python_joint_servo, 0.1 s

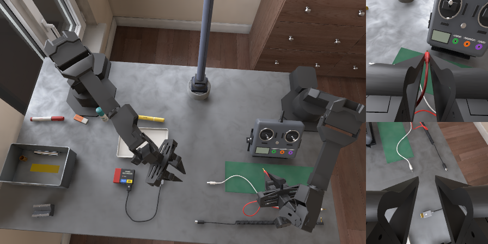R joints 44 14 91 25 36 133, 420 -53 176, 28 62 -73, 95 -29 12, 25. L joints 20 36 69 31 115 37, 390 245 126, -74 -23 -63, -26 96 -4, 7. Camera 579 -45 999, -39 -1 -92, -7 100 1
right.servo_j([0.766, 0.245, 1.594, 0.433, 0.636, 2.327])
right.gripper.move(0.025)
left.servo_j([0.355, 0.631, 1.213, 0.548, 2.011, 0.651])
left.gripper.move(0.007)

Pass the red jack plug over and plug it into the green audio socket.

left.servo_j([0.377, 0.586, 1.273, 0.446, 2.013, 0.547])
left.gripper.move(0.002)
